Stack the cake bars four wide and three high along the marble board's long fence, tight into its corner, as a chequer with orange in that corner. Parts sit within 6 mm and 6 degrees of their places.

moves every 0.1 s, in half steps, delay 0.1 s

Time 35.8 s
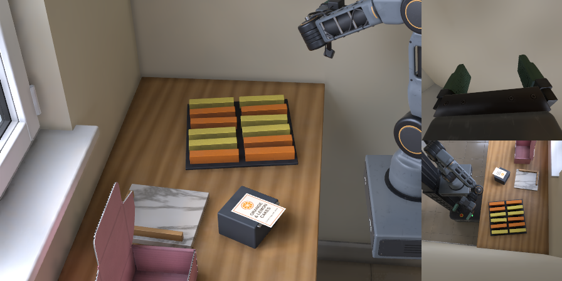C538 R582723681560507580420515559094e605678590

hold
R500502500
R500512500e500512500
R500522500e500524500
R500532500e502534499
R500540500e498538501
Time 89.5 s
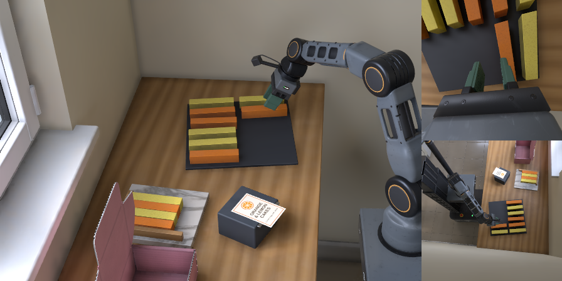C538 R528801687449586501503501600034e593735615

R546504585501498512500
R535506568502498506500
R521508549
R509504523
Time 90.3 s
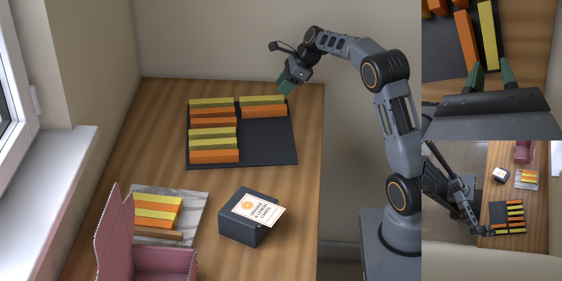C538 R536803703444583501502500600034e594741626

R487528499
R484540499
R486542500
R490536500
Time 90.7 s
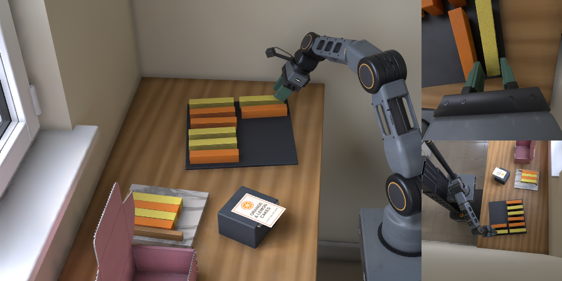C538 R533810703444583500502501600034e592743629

R494524499501500502500
R497510499
hold
hold
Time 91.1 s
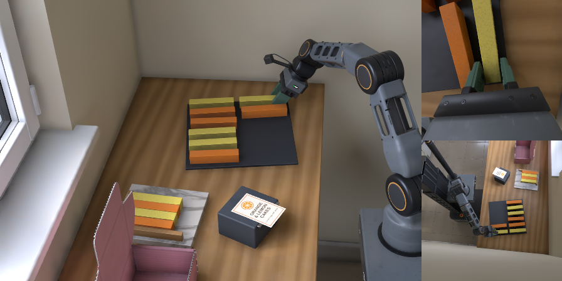C538 R533814703443582501502500600034e592744629

R502500499500500500497
hold
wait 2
R500500500500500500497
hold
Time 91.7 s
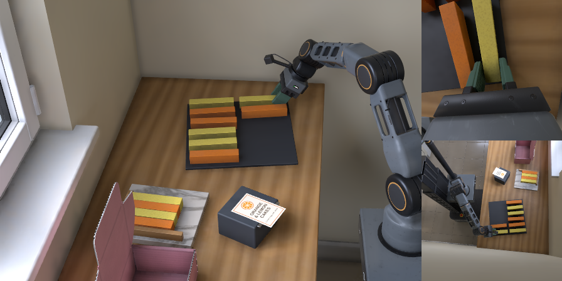C538 R533814703443582501502500600028e592744629

R500500500500500500497
hold
hold
R500500500500500500497
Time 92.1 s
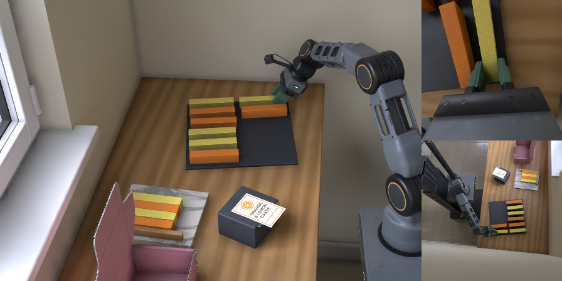C538 R533814703443582501502500600025e592744629

hold
hold
hold
R501490502
R504480499
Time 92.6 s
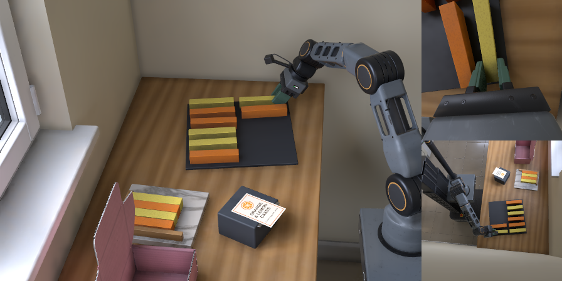C538 R533814703443582501502500600024e592744629

R509464499
R513454501
R514456500
R514464500
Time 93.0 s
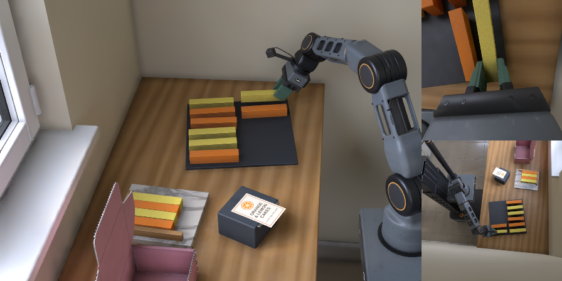C538 R535805703443582501502500600024e594741627

R507482500
R503494501
hold
hold
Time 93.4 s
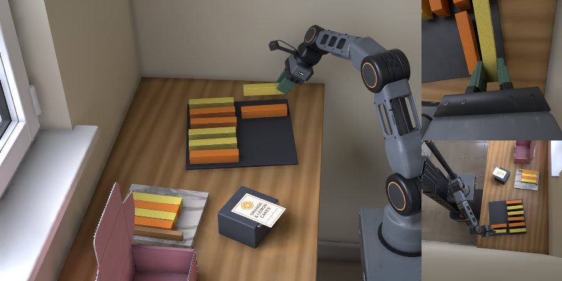C538 R536802703443582501502500600024e595741626

R488494475
R474488448
R460488423501502497500
R452492412499504496500
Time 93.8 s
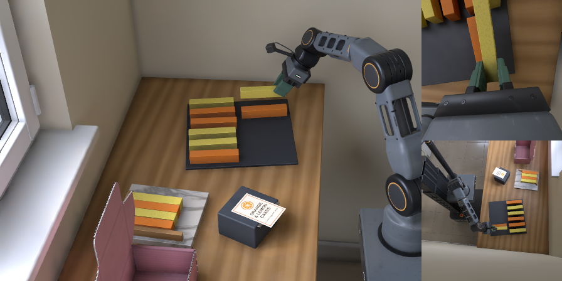C538 R531800693444583501503500600024e594737619

R446492404499504496500
R446494404501502494500
R445496405499504496500
R446494406499504498500
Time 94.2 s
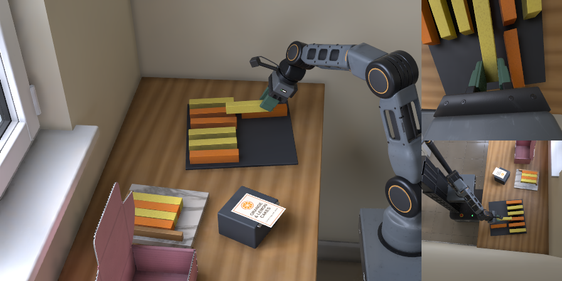C538 R519799672447585503506500600024e594732606

R446494406499504498500
R446494406499504498500
R446496406499504498500
R446496406500504500500
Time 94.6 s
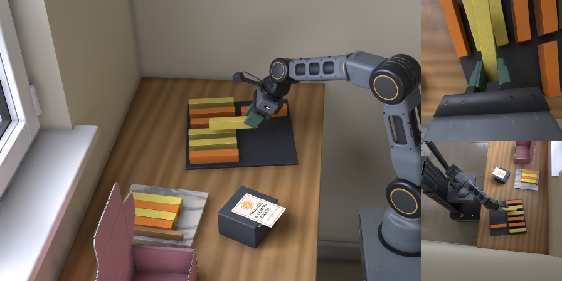C538 R507798651449586505509500600024e595730598

R446496406500506500500
R446494406500506500500
R446494406500504500500
R445494405498504501500
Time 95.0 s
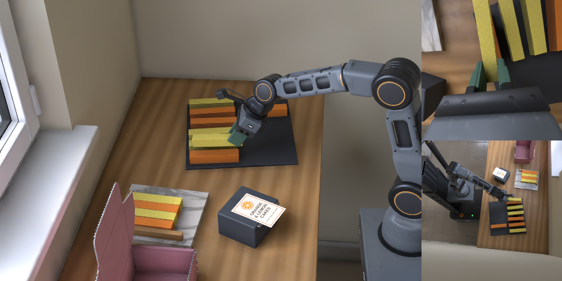C538 R494797631449586507513499599024e593729592

R444494407498506501500
R442494409499506503500
R442494409499504503500
R444494407499504503500
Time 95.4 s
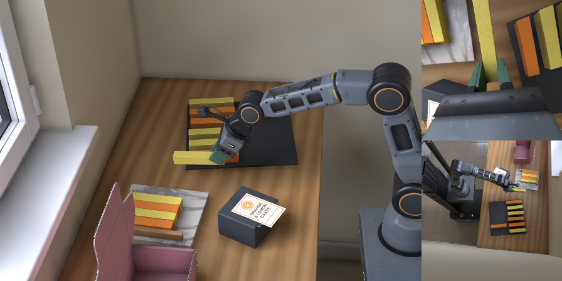C538 R482796610449585509517500598024e587731589

R443492406499506503500
R442492409501504504500
R442494409501504504500
R441494407501504504500
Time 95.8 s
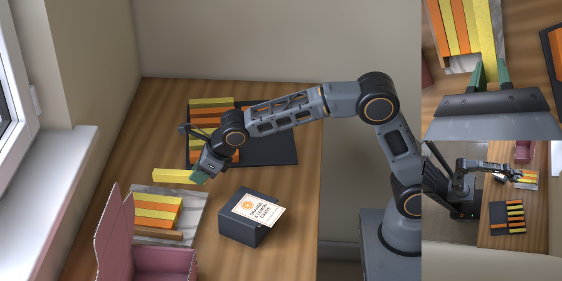C538 R469794589447584512521500598024e578734584

R441494410502502506500
R442496416501502504500
R454500432499502503500
R465504452
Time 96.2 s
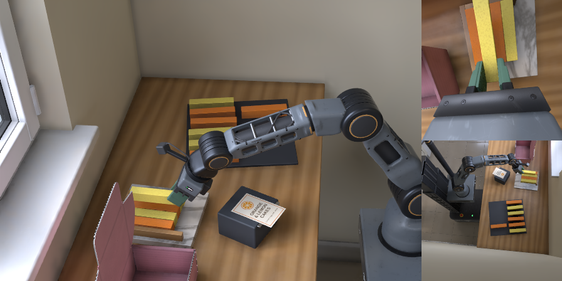C538 R456794571446583514524499597024e567741577

R481502476
hold
hold
hold
